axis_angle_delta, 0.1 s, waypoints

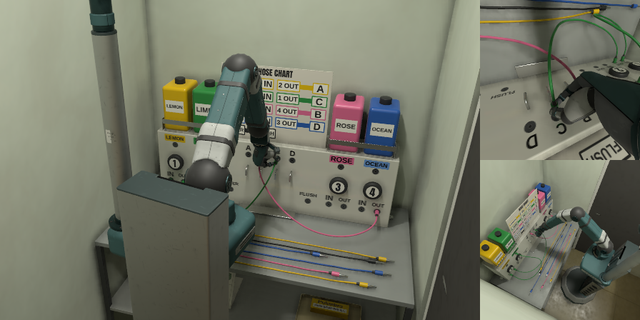R 698 81 250, 80 -36 -49, -17 64 -75, 1, tips 16 35 123, 16 59 125, 7 45 63. Base. Camera -812 -524 1072, 80 40 -45, 45 -89 1

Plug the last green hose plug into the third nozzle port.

position: 0.9 0.1 0.1; rotation: -0.40 -0.71 0.59 1.0; gripper: 0.1; thumb: 0.4 3.1 -1.5; index: 0.6 -3.0 -1.5; middle: 0.0 0.0 0.0
base: 0.0 0.0 -0.1
